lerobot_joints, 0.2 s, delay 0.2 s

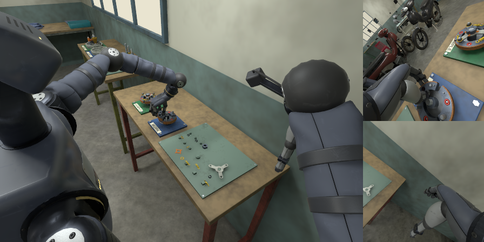R joints 99 60 -62 111 -101 98 -133, 506 -275 356, 0 0 -100, 100 0 0, 96, tips 15 -12 123, 21 106 124, 4 106 125, -13 107 122, -28 104 102. L joints 103 39 -132 68 109 -101 172, 520 407 71, 0 1 -100, 88 -48 -1, 17, tips 14 -31 125, 24 -62 125, 6 -62 125, -10 -43 56, -22 -42 51. Torso joints 704. Base. Camera 131 -389 672, 45 67 -60, 83 -56 0
{"right_j1.pos": 99.5, "right_j2.pos": 59.9, "right_j3.pos": -62.1, "right_j4.pos": 111.1, "right_j5.pos": -101.1, "right_j6.pos": 98.2, "right_j7.pos": -133.1, "right_grip.pos": 100, "right_thumb_x.pos": 14.9, "right_thumb_y.pos": -12.0, "right_thumb_z.pos": 123.1, "right_index_x.pos": 21.1, "right_index_y.pos": 105.6, "right_index_z.pos": 124.2, "right_middle_x.pos": 3.9, "right_middle_y.pos": 106.3, "right_middle_z.pos": 125.3, "right_ring_x.pos": -12.5, "right_ring_y.pos": 106.7, "right_ring_z.pos": 121.6, "right_little_x.pos": -28.1, "right_little_y.pos": 104.3, "right_little_z.pos": 102.2, "left_j1.pos": 103.3, "left_j2.pos": 38.6, "left_j3.pos": -132.4, "left_j4.pos": 67.9, "left_j5.pos": 108.6, "left_j6.pos": -100.7, "left_j7.pos": 171.7, "left_grip.pos": 17, "left_thumb_x.pos": 14.5, "left_thumb_y.pos": -30.6, "left_thumb_z.pos": 124.7, "left_index_x.pos": 23.7, "left_index_y.pos": -62.3, "left_index_z.pos": 125.3, "left_middle_x.pos": 6.3, "left_middle_y.pos": -62.2, "left_middle_z.pos": 125.4, "left_ring_x.pos": -10.1, "left_ring_y.pos": -43.1, "left_ring_z.pos": 55.8, "left_little_x.pos": -21.7, "left_little_y.pos": -41.6, "left_little_z.pos": 51.2, "t1.pos": 703.7, "forward.pos": 0.0, "left.pos": 0.0, "turn_left.pos": 0.0}

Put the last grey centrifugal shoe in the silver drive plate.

{"right_j1.pos": 99.5, "right_j2.pos": 59.9, "right_j3.pos": -62.1, "right_j4.pos": 111.1, "right_j5.pos": -101.1, "right_j6.pos": 98.2, "right_j7.pos": -133.1, "right_grip.pos": 100, "right_thumb_x.pos": 14.9, "right_thumb_y.pos": -12.0, "right_thumb_z.pos": 123.1, "right_index_x.pos": 21.1, "right_index_y.pos": 105.6, "right_index_z.pos": 124.3, "right_middle_x.pos": 3.9, "right_middle_y.pos": 106.3, "right_middle_z.pos": 125.3, "right_ring_x.pos": -12.6, "right_ring_y.pos": 106.7, "right_ring_z.pos": 121.6, "right_little_x.pos": -28.2, "right_little_y.pos": 104.3, "right_little_z.pos": 102.2, "left_j1.pos": 103.6, "left_j2.pos": 39.1, "left_j3.pos": -132.5, "left_j4.pos": 69.6, "left_j5.pos": 107.0, "left_j6.pos": -99.7, "left_j7.pos": 170.2, "left_grip.pos": 2, "left_thumb_x.pos": 16.9, "left_thumb_y.pos": -48.5, "left_thumb_z.pos": 119.0, "left_index_x.pos": 22.5, "left_index_y.pos": -54.2, "left_index_z.pos": 122.3, "left_middle_x.pos": 5.5, "left_middle_y.pos": -54.0, "left_middle_z.pos": 121.8, "left_ring_x.pos": -10.2, "left_ring_y.pos": -43.4, "left_ring_z.pos": 55.5, "left_little_x.pos": -21.3, "left_little_y.pos": -41.6, "left_little_z.pos": 51.2, "t1.pos": 703.8, "forward.pos": 0.0, "left.pos": 0.0, "turn_left.pos": 0.0}
